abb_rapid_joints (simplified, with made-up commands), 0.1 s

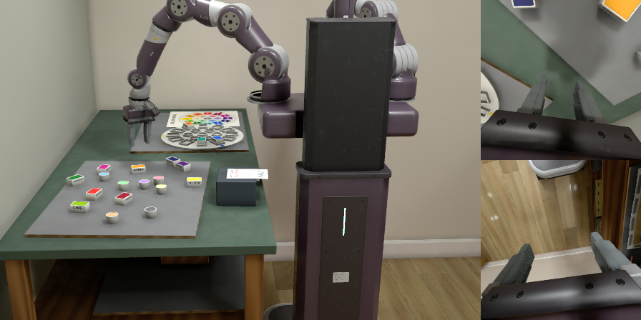R joints -23 37 22 99 0 22 23, 412 -35 77, 0 0 -100, 0 100 0, 94. L joints 71 40 24 87 14 23 -55, 226 606 76, 13 7 -99, -49 87 0, 44. Torso joints 735. Base. Camera -1643 347 637, 95 -4 -32, -4 -100 0
T_ROB_R: MoveAbsJ [-23.4,36.9,21.5,99.5,0.2,22.1,23.2], v10, fine, tool0;
T_ROB_R: g_MoveTo 94.0;
T_ROB_L: MoveAbsJ [71.1,39.9,24.2,86.9,14.4,23.2,-54.7], v10, fine, tool0;
T_ROB_L: g_MoveTo 44.4;
Set_torso [734.9];
Set_base [0.0,0.0,0.0];

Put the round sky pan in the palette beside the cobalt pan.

T_ROB_R: MoveAbsJ [-23.4,36.9,21.5,99.5,0.1,22.1,23.3], v10, fine, tool0;
T_ROB_L: MoveAbsJ [77.2,42.1,22.5,84.1,9.2,27.1,-55.8], v300, fine, tool0;
Set_base [-0.1,-0.1,0.0];
